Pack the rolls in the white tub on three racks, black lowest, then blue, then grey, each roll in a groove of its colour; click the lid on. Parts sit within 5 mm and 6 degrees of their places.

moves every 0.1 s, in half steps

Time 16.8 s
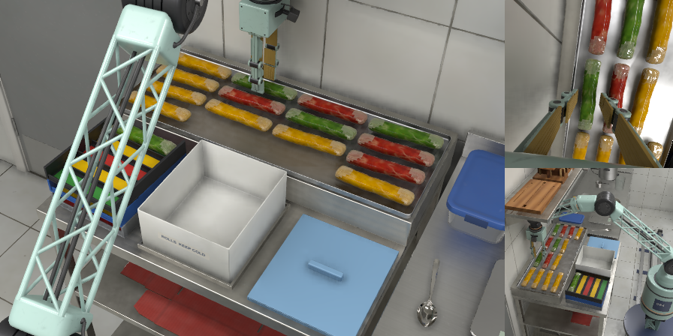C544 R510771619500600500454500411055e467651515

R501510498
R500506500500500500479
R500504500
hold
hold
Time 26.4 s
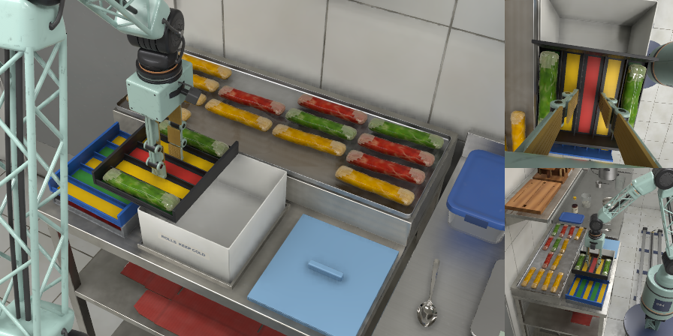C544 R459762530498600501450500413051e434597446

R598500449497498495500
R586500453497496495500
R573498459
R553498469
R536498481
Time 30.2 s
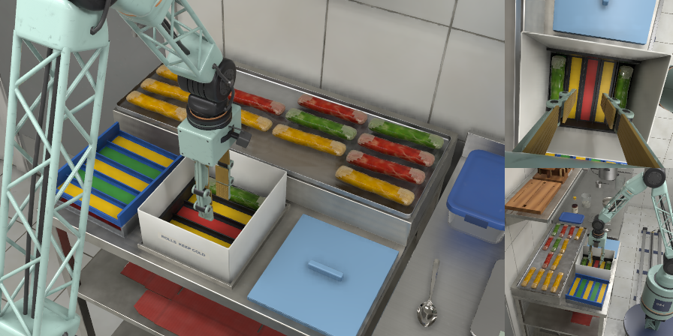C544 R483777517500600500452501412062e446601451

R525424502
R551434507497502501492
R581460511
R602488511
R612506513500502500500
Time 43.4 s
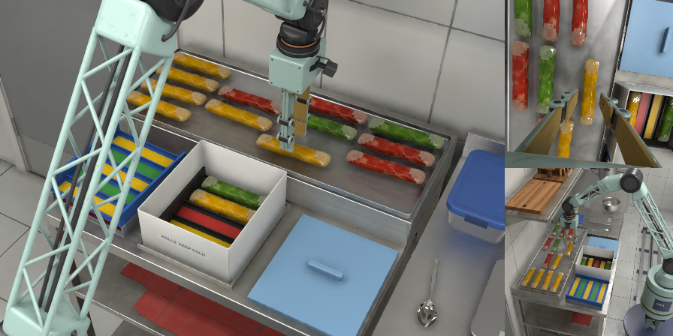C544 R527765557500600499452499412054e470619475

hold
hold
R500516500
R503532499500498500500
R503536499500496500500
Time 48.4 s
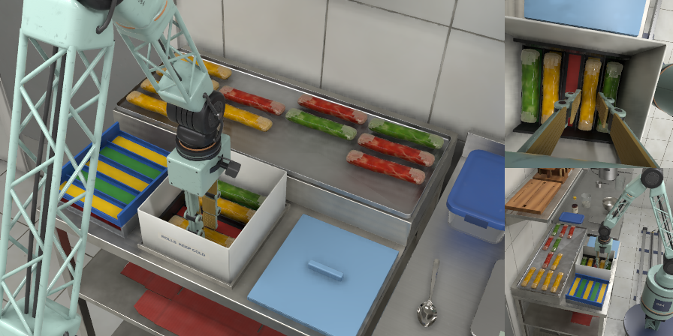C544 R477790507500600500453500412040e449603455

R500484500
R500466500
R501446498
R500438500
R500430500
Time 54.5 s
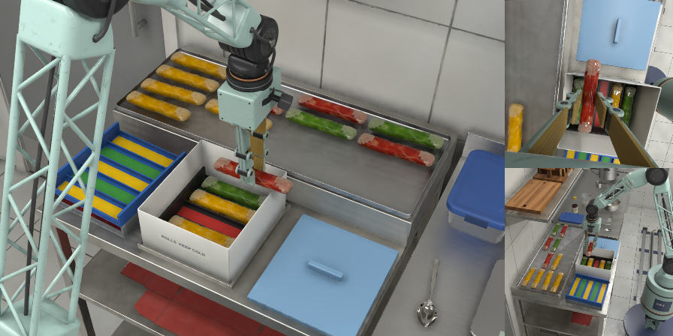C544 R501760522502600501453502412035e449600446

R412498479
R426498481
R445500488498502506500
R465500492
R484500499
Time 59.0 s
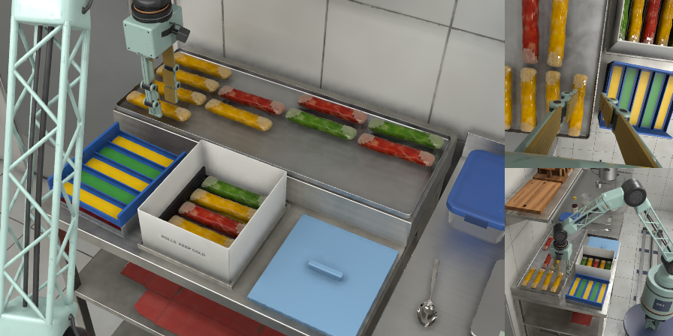C544 R447765590501600498450499413054e431619491

R472504556
R483504537504502501500
R492502518
hold
hold
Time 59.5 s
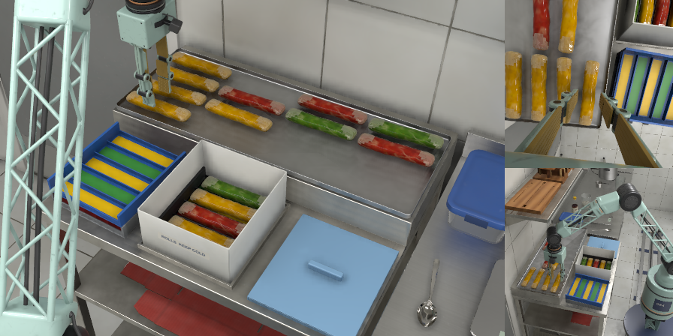C544 R443765598501600499449499414054e430623497

hold
R500518500
R500534500
R499538502
R498524499502498501494
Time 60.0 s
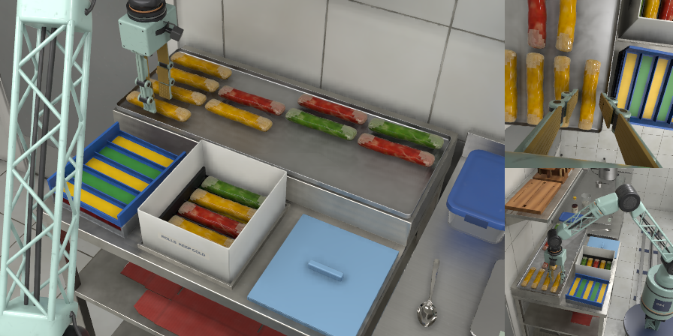C544 R443771598500600499449500414054e430625499

R498514499
R500506500500500500480
R499504502
R500502500
hold
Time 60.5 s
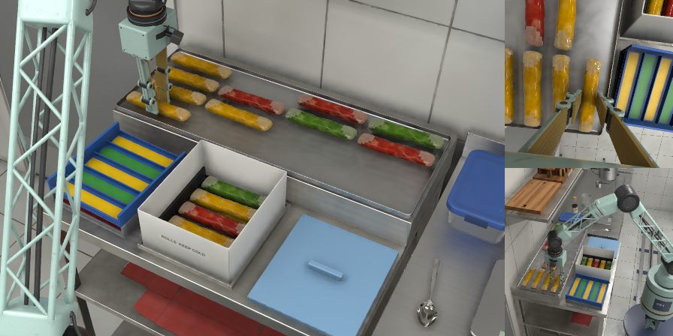C544 R443772598500600500450500413036e430625499

hold
hold
R500474500500500500497
R499446496500500500496
R493436470502502501508
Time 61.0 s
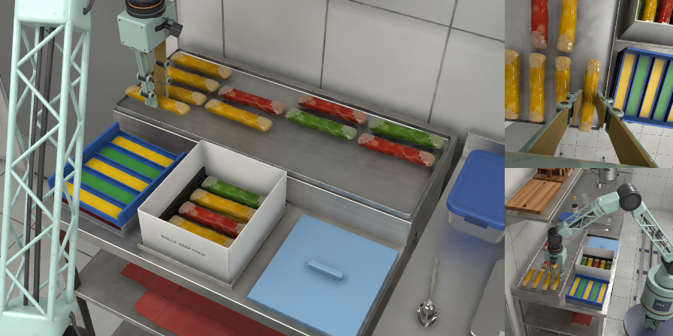C544 R443765597500600500450500413034e430623497

R488452443502502501490
R482476418500502500510
R479496406
R480506415496502501500
R484506429496504501492
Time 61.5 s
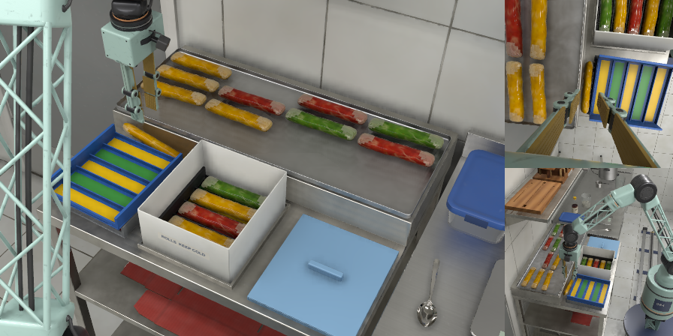C544 R438762576500600502448502415044e427611479

R490504450
R494502468
hold
hold
R507500522500498500520
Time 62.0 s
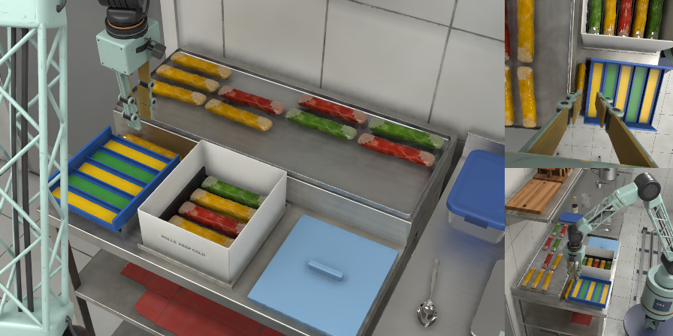C544 R437762571500600501447501415034e426609474

R515502543
R524504567500496500500
R529504584498494499500
R530504591500494500500
R530508593500494500500
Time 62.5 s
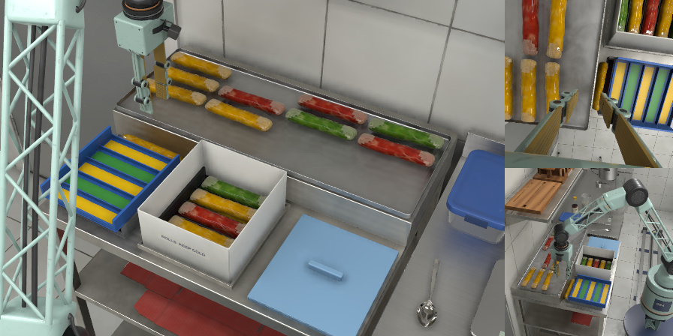C544 R444763591500600499451499413054e429617488

R531508589502494501500
R530512586503494499500
R526510572
R519508561504496499500
R515504543504496499500
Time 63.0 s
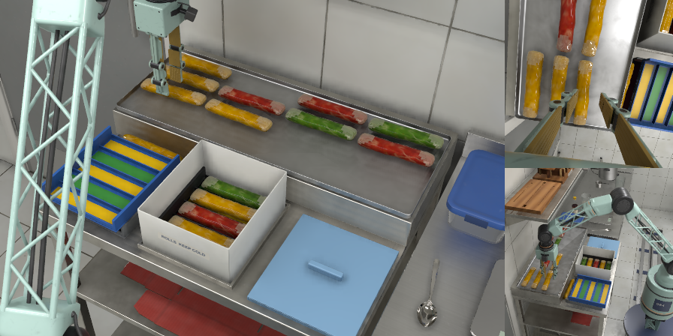C544 R450765611499600498456498410054e434631505

R509504529
R504502514
hold
hold
hold
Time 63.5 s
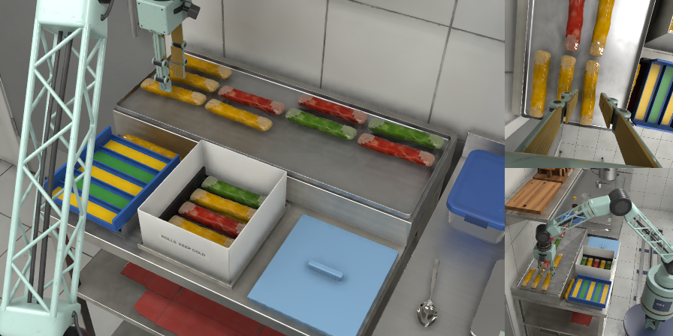C544 R451765613500600500456500410054e435633507

R500518500
R500534500
R500538500
R499524497500498500494
R498512499
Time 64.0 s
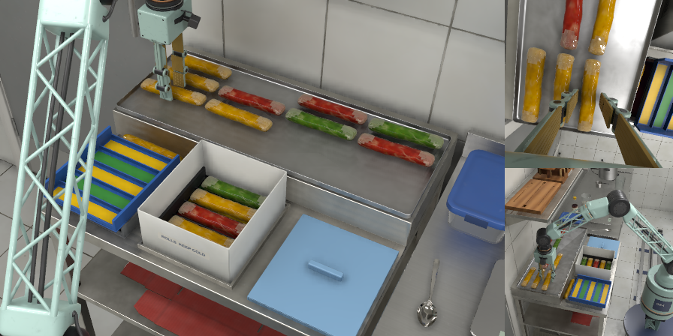C544 R451772613500600500456499410054e435634509

R499506502500500500479
R500502500
R500502500
hold
hold
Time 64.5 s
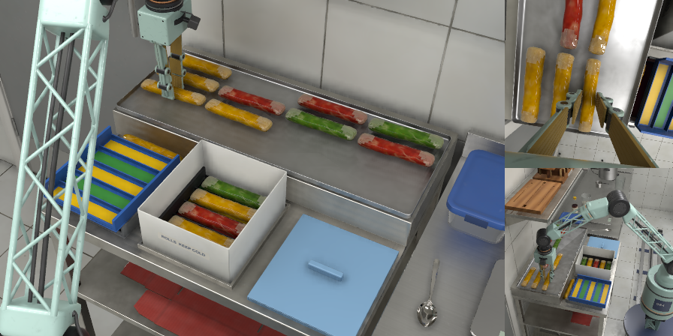C544 R451772613500600500456500410035e435635509

hold
R500494500
R500484500
R500470500
R502464501
R500466500
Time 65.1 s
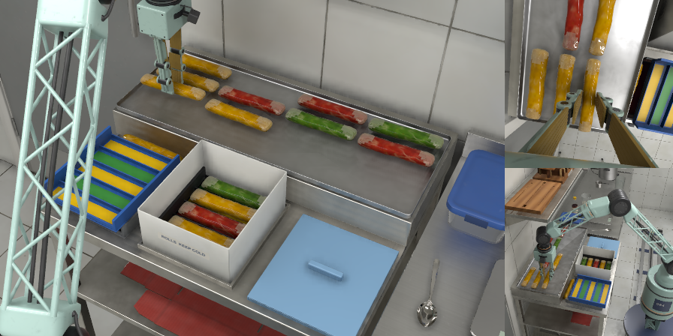C544 R451767613500600500456500410034e435633508

R500472500
R500484500
hold
hold
hold
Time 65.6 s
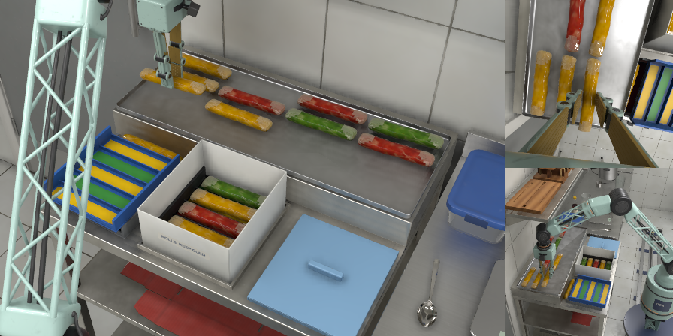C544 R451764613500600500456499410034e435632507

R492490485
R486482468
R478478442502502501500
R471488425500504500500
R462492407500506500500
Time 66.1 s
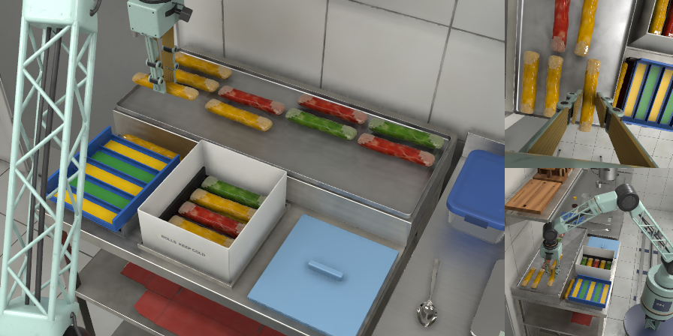C544 R447761602500600501455500411034e432624497

R458496399498506499500
R460500394
R460504400496504501500
R463506409496506501500
R469504422
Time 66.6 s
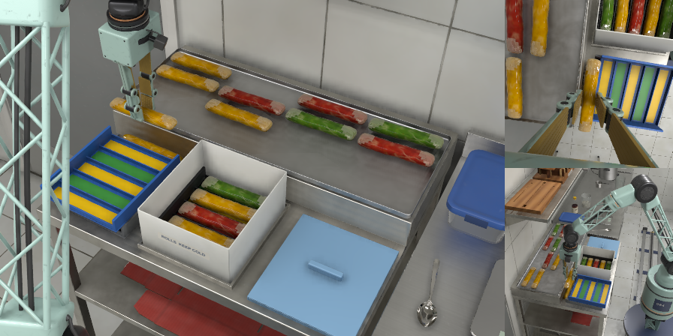C544 R436761575501600502450502413034e425610477

R477504444495502503500
R485502463
R493502483
hold
hold
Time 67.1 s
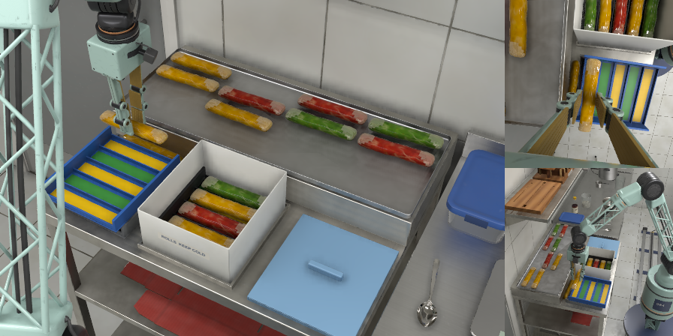C544 R432762566500600501450501414034e424607471

hold
R500516500
R500536500
R499554502
R500562500
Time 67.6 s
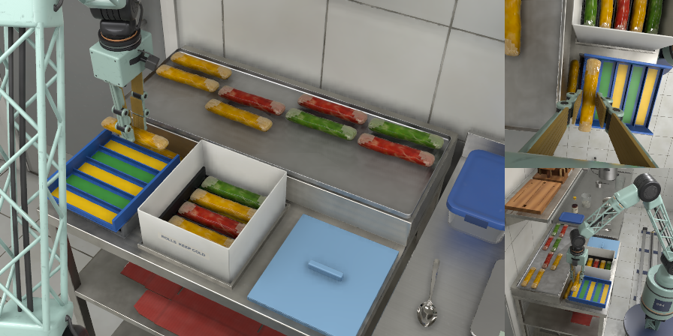C544 R433768566500600500450500414034e425609476

R500562500
R500552500
R500536500
R500526500503500499506
R501514498
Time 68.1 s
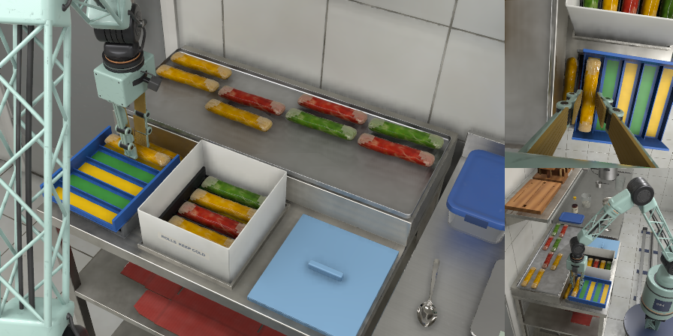C544 R433782566500600500450500414034e425614484

R500504500500500500500
hold
hold
hold
R500482500
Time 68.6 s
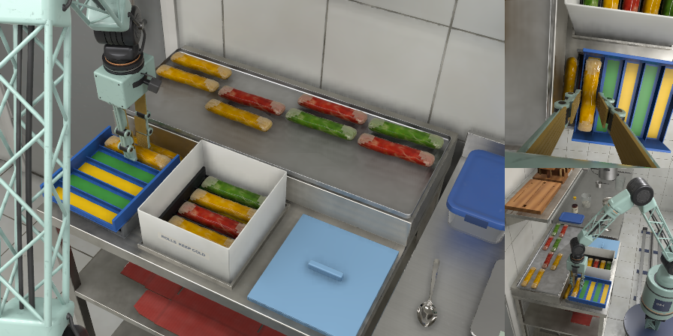C544 R433783566500600500450500414040e425614484

R500464500
R501444498
R501436503500500500514
R509428522
R521434549
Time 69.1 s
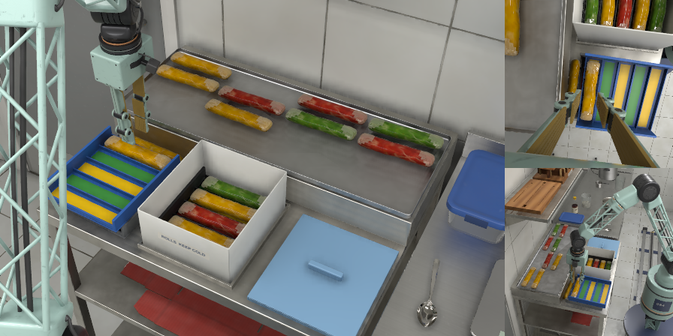C544 R433770567500600501450501414040e425609476

R533460577
R541486596
R547506605
R547506605500498500500
R544508606503498499500
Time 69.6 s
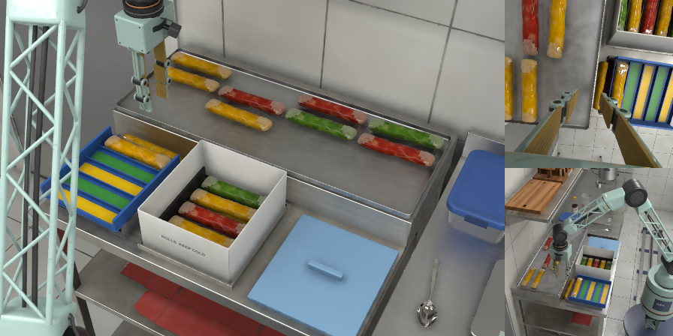C544 R444762592499600498450498413054e430620492

R546510607
R547512605
R546512602
R541512592504498499500
R534510579
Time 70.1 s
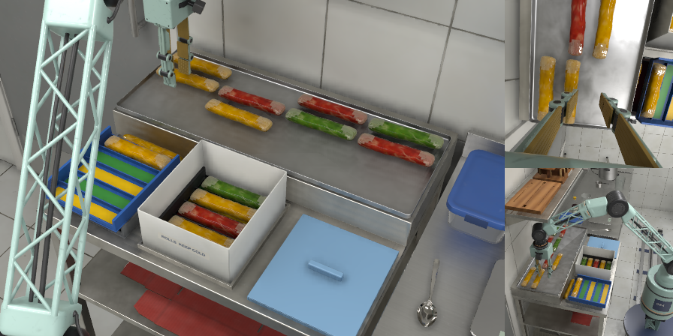C544 R454764617499600498451498413054e437638512

R526508560
R516506539
R511504518
hold
R500500500
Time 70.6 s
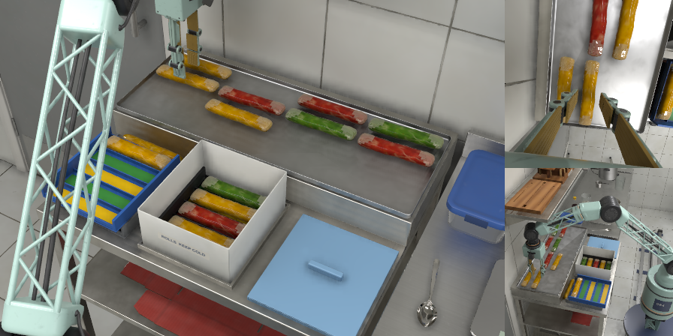C544 R460765628499600499451499413054e440645518

hold
hold
hold
R500518500
R500534500
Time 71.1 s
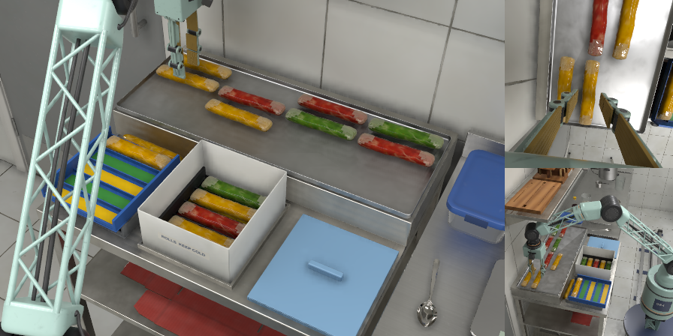C544 R459766628500600500451500413054e439644518

R501538503500498500500
R501524503500498500494
R500514500
R500508500500500500479
hold
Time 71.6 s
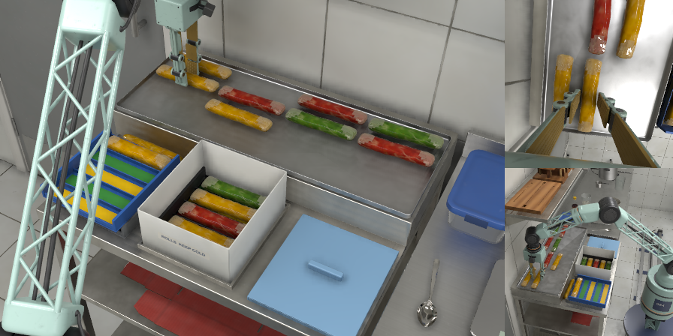C544 R459772628500600500452499412039e440647520

R500502500
hold
hold
hold
R500494500
R500484500
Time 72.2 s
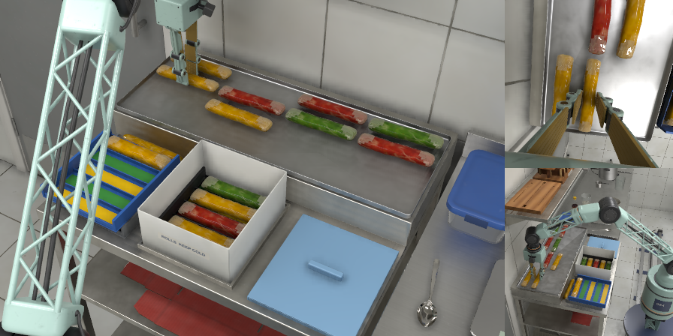C544 R459772628500600500452500412034e440647520

R500472500
R500464500
R500464500
R500470500
R500484500
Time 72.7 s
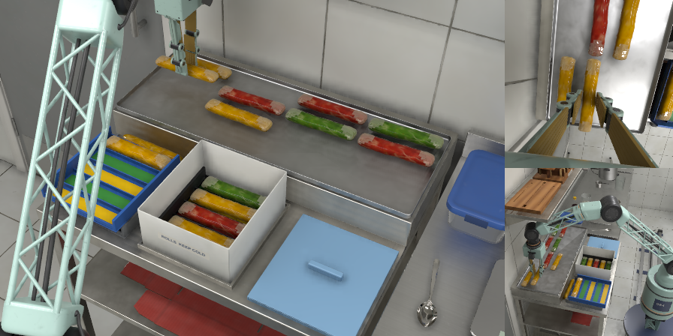C544 R459764628500600500452500412034e439644518

hold
hold
R492494485
R484488467
R474486447
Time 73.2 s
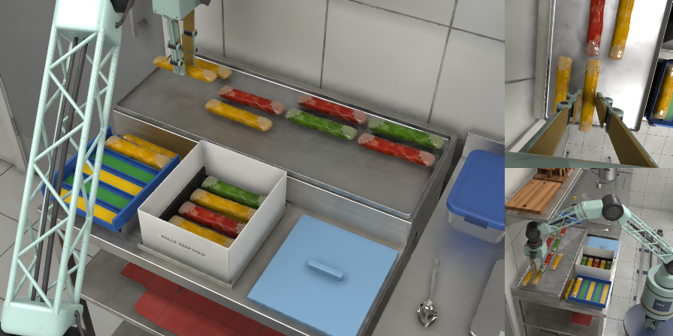C544 R458763625500600500452500412034e438641515

R466492433
R459492416500502500500
R455490409
R454490406
R452492405
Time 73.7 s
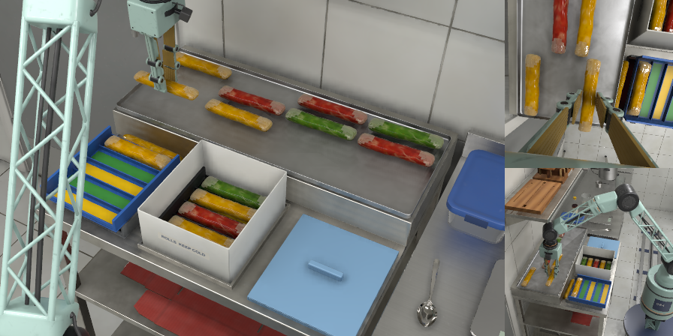C544 R447761603500600502451502413034e432624497

R452494404
R452496405
R452500405
R454500406496502501500
R454500406
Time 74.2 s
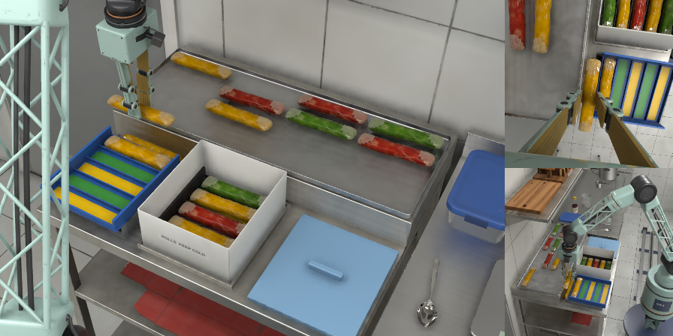C544 R435761580501600502451502413034e425610478

R452502405
R454502406
R454500406
R454500406
R452502405495502503500
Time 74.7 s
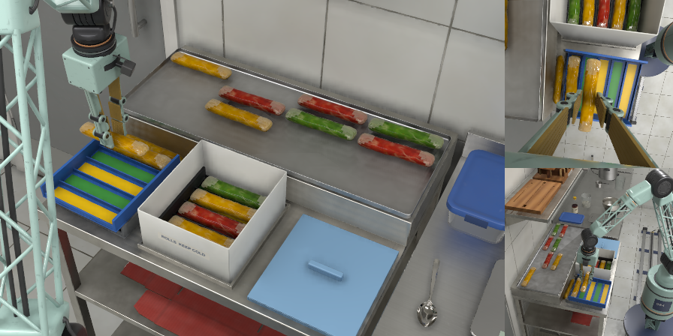C544 R421761551501600502450502413034e419601459

R453502408
R454502411
R460500419
R467500434
R476500454
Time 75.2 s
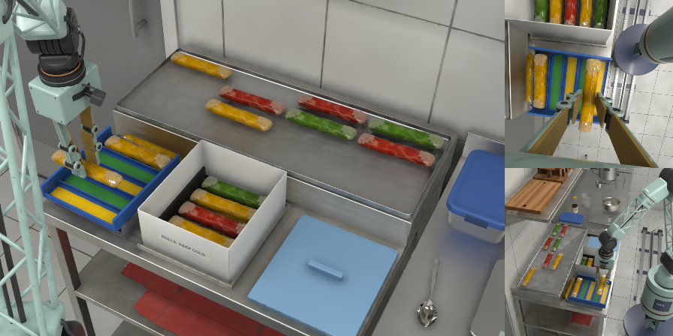C544 R410762529501600502450502414034e415595443

R484500471
R492500485
hold
hold
hold
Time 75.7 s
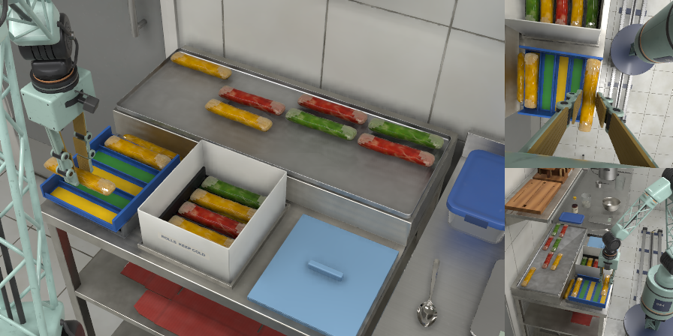C544 R408762524500600500450500414034e414595440

R499516502
R499536502
R499556502
R500562500
R500560500
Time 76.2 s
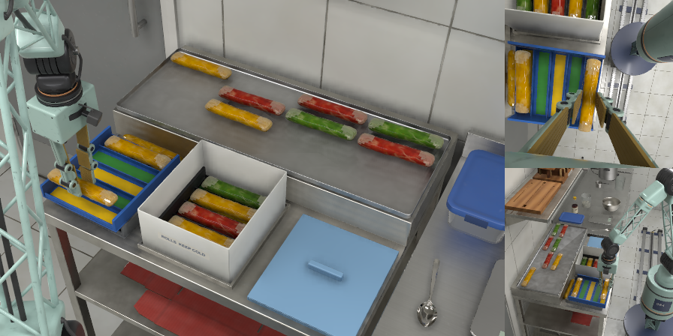C544 R408773525500600500450500414034e414598450

R500550500
R501536498
R500526500500500500506
R500514500
hold
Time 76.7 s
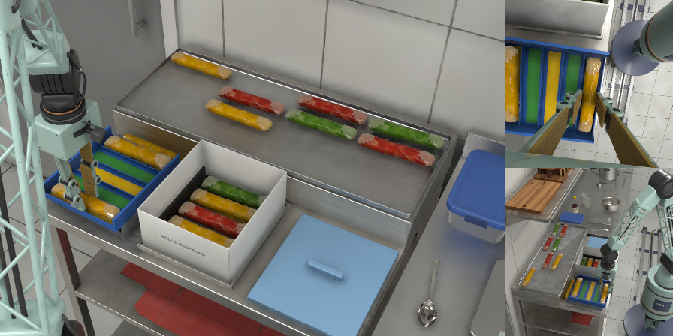C544 R408783525500600499450499414035e413601459

hold
hold
hold
hold
R500478500
R501458503500500500526
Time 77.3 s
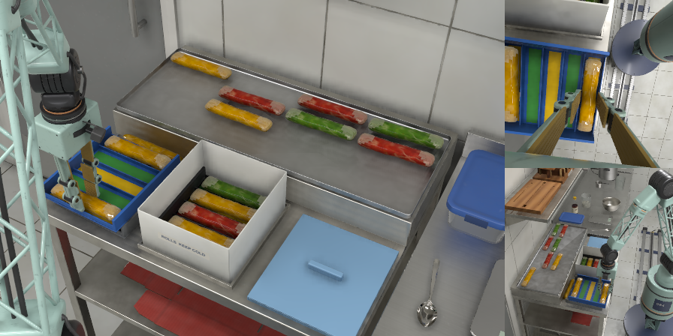C544 R408781525500600500450500414041e413600457

R512456521
R525474544
R536488561
R541498567
R538504563
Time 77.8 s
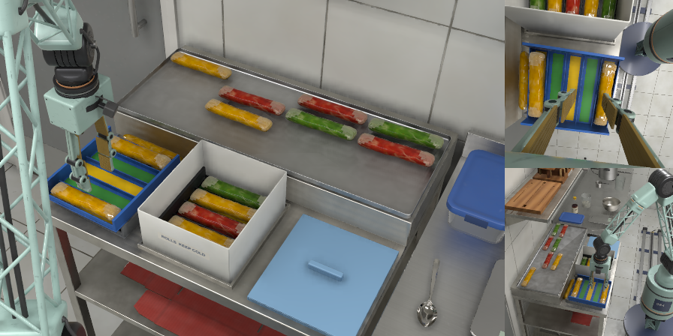C544 R415774537499600499450499414067e417601459

R529504550
R522502535
R514502526
R507500511
hold
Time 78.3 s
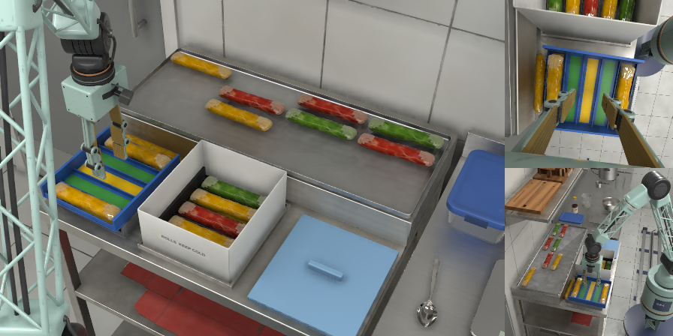C544 R420775546499600499450499414067e419604466

R500500500
hold
R500502500
R500516500
R500532500
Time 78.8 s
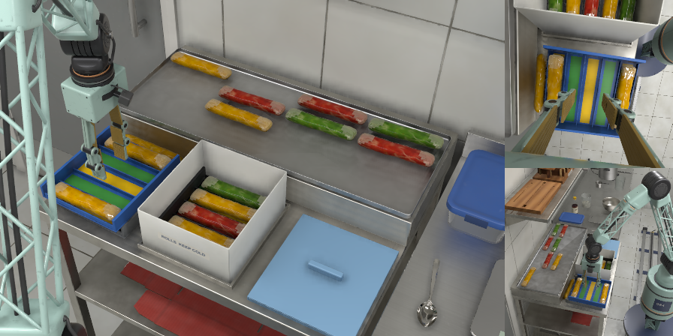C544 R420776546500600500450500414067e419604466

R500542500
R500540500
R500532500
R500522500
hold
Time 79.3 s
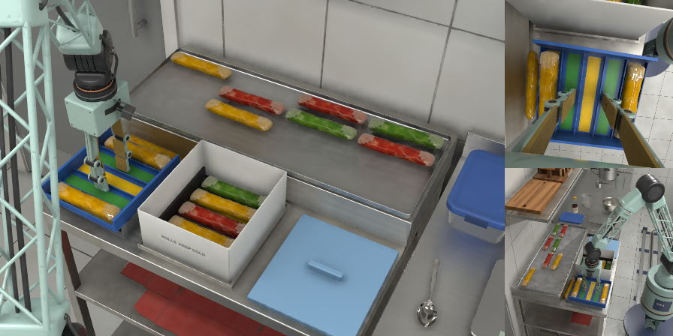C544 R420785545500600499450499414067e419608473

hold
hold
R502500501502500501476
hold
hold
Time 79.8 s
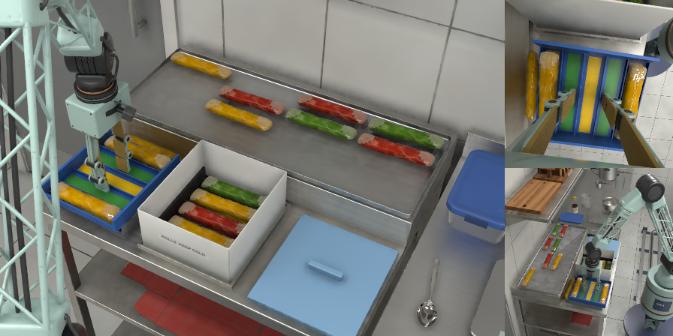C544 R421786546500600500450500414064e419608473

hold
hold
hold
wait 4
R498482499
R500462500
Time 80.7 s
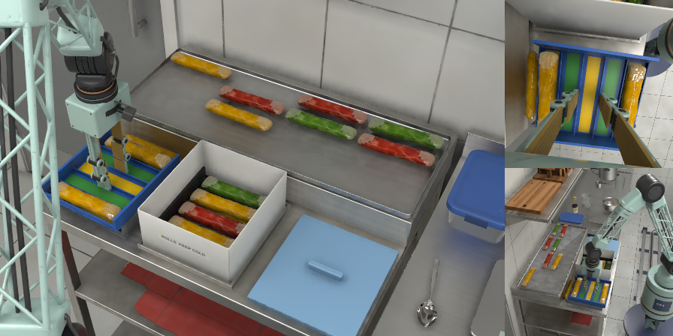C544 R420785546500600500450500414051e419607472

R500438500
R499424502
R500422500
R503432499
R517446493
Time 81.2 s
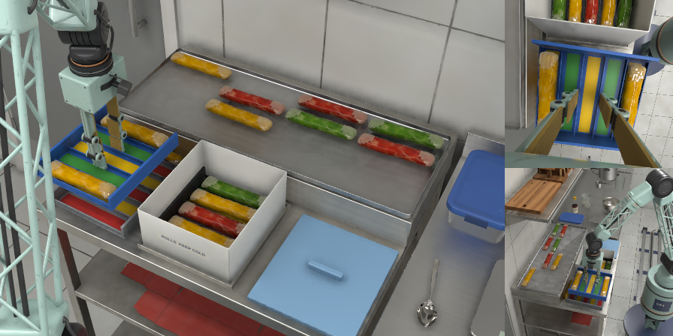C544 R421767545500600500450500414051e419601459

R535458484
R561474474500500500500
R580490464
R590498459
R593498458
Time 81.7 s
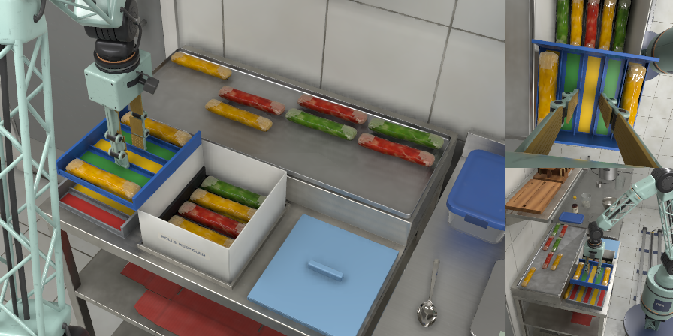C544 R435761539498600501450500413051e426598450

R593500458497498495500
R591500457
R590498459
R592498459
R589500461
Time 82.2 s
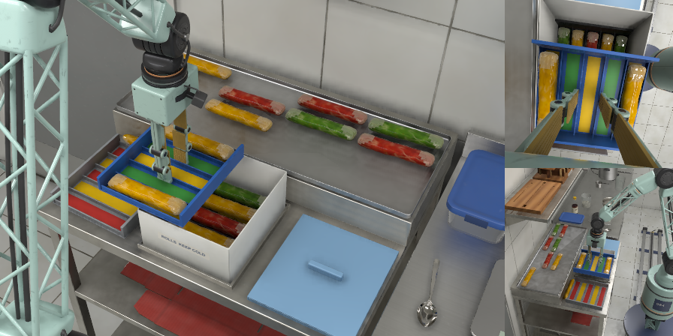C544 R462762527498600501451500413051e434597444

R587500462
R575498464499498496500
R563498471
R545498479
R530498487
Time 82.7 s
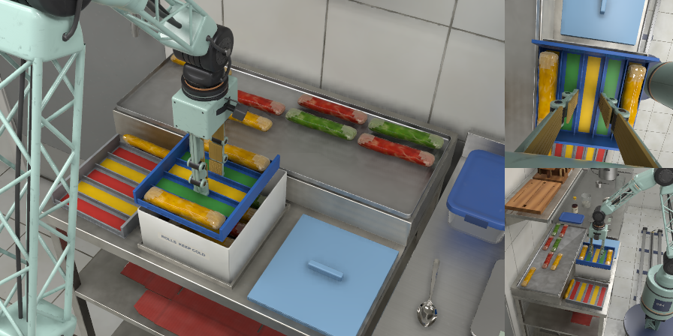C544 R481762518499600501452501412051e441597441

R513498494497500497500
hold
hold
hold
R500508500
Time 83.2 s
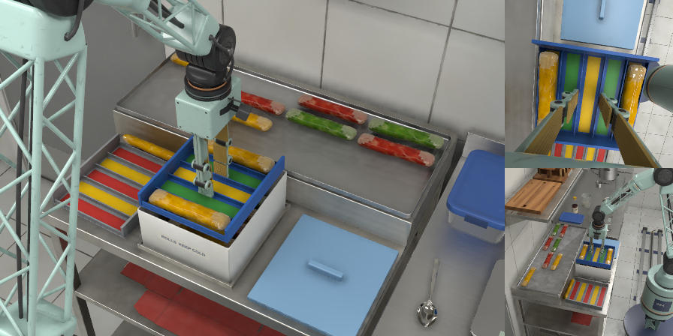C544 R483762517500600500452500412051e441597442

R503520499
R502528501501500503500
R500532500
R500550500
R500564500
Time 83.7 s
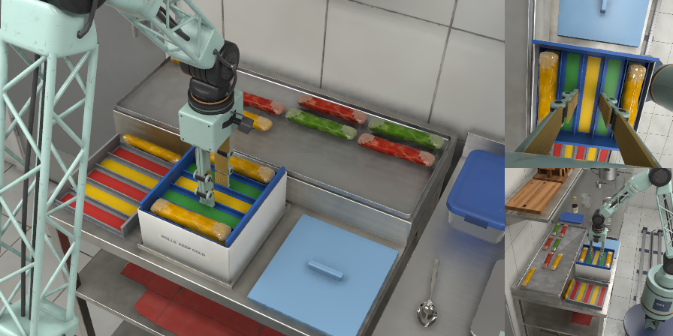C544 R483771517499600501452500412051e445599448

R500562500
R500548500
R499532497
R498520499
R500506500
